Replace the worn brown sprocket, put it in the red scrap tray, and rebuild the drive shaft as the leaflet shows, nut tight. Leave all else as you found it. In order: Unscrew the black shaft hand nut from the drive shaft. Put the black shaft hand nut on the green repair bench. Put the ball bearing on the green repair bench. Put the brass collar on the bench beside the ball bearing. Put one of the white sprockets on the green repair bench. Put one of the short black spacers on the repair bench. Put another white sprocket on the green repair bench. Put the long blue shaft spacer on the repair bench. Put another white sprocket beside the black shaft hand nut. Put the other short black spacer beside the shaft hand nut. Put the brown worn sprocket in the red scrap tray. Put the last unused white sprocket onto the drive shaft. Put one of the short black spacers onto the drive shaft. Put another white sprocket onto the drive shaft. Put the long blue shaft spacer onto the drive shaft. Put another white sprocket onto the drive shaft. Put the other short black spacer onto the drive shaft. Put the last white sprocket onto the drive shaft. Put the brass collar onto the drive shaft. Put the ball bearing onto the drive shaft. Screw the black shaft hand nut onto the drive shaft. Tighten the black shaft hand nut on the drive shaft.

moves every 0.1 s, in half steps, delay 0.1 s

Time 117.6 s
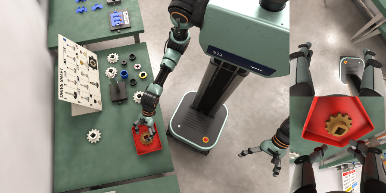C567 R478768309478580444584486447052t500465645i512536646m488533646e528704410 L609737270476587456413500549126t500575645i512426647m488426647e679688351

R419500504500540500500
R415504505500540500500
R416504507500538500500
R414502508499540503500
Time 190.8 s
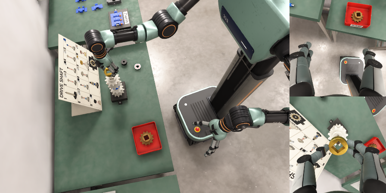C567 R439718382500600500588500452042t500470645i512530646m488530647e511673412 L551737297453587484467500595126t500575645i512426647m488426647e658688312

hold
hold
R501508502500498500500
R501520502
R501532502
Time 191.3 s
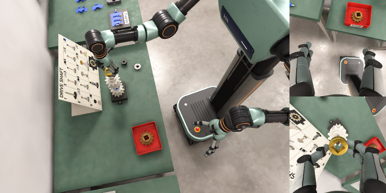C567 R439719381500600500588500453042t500470645i512530646m488530647e511673412 L551737297453587484467500595126t500575645i512426647m488426647e658688312

R501536502
R502534503
R502526503
R501518502
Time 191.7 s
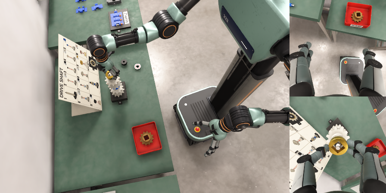C567 R439726382500600500588500453042t500470645i512530646m488530647e512674413 L551737297453587484467500595126t500575645i512426647m488426647e658688312

R503518501
R503516501
R503512501
hold
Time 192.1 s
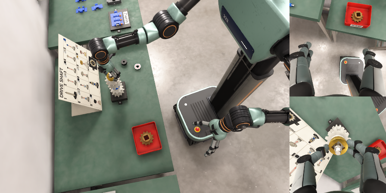C567 R439731382500600500588500453042t500470645i512530646m488529647e512675413 L551737297453587484467500595126t500575645i512426647m488426647e658688312

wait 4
Rt500505499i500496500m500496500
Rt500501500i500499500m500499500
R501496502t500498500i500502500m500502500
R501492502t500497500i500503500m500503500
R501480502t500496500i500504500m500504500
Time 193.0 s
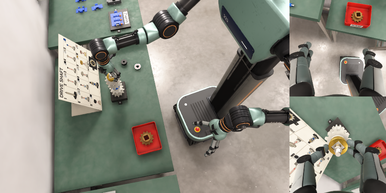C567 R439732382500600500588500453045t500469646i512530647m488530647e512675413 L551737297453587484467500595126t500575645i512426647m488426647e658688312

R501464502t500493500i500507500m500507500
R503446501i500505500
R505436504t500500499i500499500m500501500
R510446515t500502500i500498500m500498500
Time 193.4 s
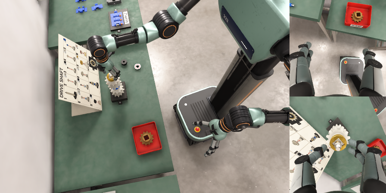C567 R438725381500600500588500453057t500463646i512536647m488536647e512674412 L551737297453587484467500595126t500575645i512426647m488426647e658688312

R518466529t500503500
R529488545
R540508558
R542536565499498498500
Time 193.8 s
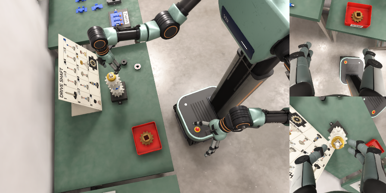C567 R442717386499600500588501453053t500465646i512535647m488535647e514678415 L551737297453587484467500595126t500575645i512426647m488426647e658688312

R542560565
R540576562
R540582558502498499500
R540586558
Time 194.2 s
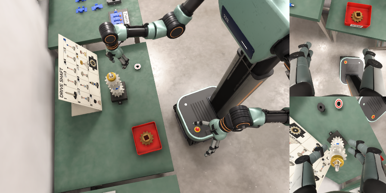C567 R450729400500600500589500454053t500465646i512535647m488534647e523690425 L551737298453587484467500595126t500575645i512426647m488426647e658688312

R541588559500498500500
R540584558
R540586558
R540588558500498500500
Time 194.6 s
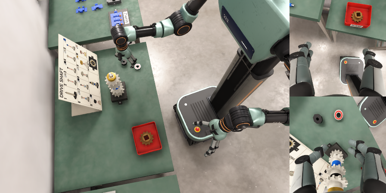C567 R458747411500600500589500455053t500465646i512535647m488534647e533698436 L551737297453587484467500595126t500575645i512426647m488426647e658688312

R539584556
R534574549
R528560544
R521542529
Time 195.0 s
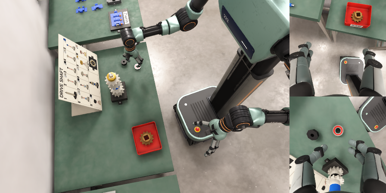C567 R466765423501600500590499456053t500465646i512534647m488534647e541701446 L551737298453587484467500595126t500575645i512426647m488426647e658688312

R516528521
R508512509
hold
R501498502
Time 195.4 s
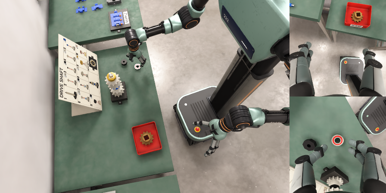C567 R469772428500600500590499456053t500465646i512534647m488534647e544702449 L551737298453587484467500595126t500575645i512426647m488426647e658688312

hold
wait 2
R502510499
R502524499
R502536499
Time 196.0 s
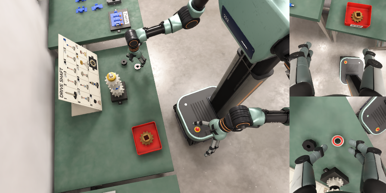C567 R469773428501600500590499456053t500465646i512534647m488534647e544702449 L551737298453587484467500595126t500575645i512426647m488426647e658688312

R501540502t500504500i500496500m500496500
R503534501t500512500i500488500m500488500
R503524501501498502500i500488500m500488500
R500516500t500504499i500497499m500497499
